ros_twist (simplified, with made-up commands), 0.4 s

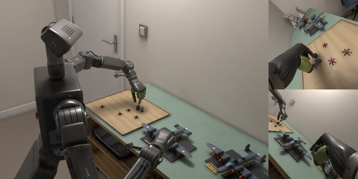R 440 -134 159, 45 47 -76, 55 53 65, 0, tips 21 44 80, 18 48 124, 6 44 74, -10 40 66, -22 38 59. L 501 431 62, 2 -8 -100, -35 93 -9, 13, tips 15 -27 124, 15 -67 125, 6 -43 74, -10 -40 66, -22 -39 59. Base. Camera -28 -1123 969, 28 85 -45, 95 -31 1

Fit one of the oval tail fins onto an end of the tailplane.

right_twist: {linear: {x: 0.000, y: 0.000, z: 0.000}, angular: {x: 0.00, y: 0.00, z: 0.00}}
right_gripper: {position: 0.000}
right_thumb: {thumb_x: 0.000, thumb_y: 0.000, thumb_z: 0.000}
right_index: {index_x: 0.000, index_y: 0.000, index_z: 0.000}
right_middle: {middle_x: 0.000, middle_y: 0.000, middle_z: 0.000}
right_ring: {ring_x: 0.000, ring_y: 0.000, ring_z: 0.000}
right_little: {little_x: 0.000, little_y: 0.000, little_z: 0.000}
left_twist: {linear: {x: 0.000, y: -0.004, z: 0.000}, angular: {x: 0.00, y: 0.00, z: 0.00}}
left_gripper: {position: 0.013}
left_thumb: {thumb_x: 0.000, thumb_y: 0.000, thumb_z: 0.000}
left_index: {index_x: 0.000, index_y: 0.000, index_z: 0.000}
left_middle: {middle_x: 0.000, middle_y: 0.000, middle_z: 0.000}
left_ring: {ring_x: 0.000, ring_y: 0.000, ring_z: 0.000}
left_little: {little_x: 0.000, little_y: 0.000, little_z: 0.000}
cmd_vel: {linear: {x: 0.000, y: 0.000}, angular: {z: 0.000}}
